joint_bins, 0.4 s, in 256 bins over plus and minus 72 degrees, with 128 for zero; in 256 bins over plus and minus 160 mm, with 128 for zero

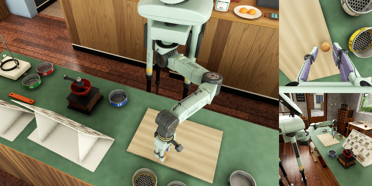R joints -56 100 80 83 -99 -101 85, 779 138 870, 0 0 -100, 92 -40 0, 45. Torso joints 560. Base. Camera 1274 217 1812, -63 -24 -74, -33 94 -2

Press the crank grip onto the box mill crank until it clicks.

127 126 132 130 130 132 128 37 129 128 128 128
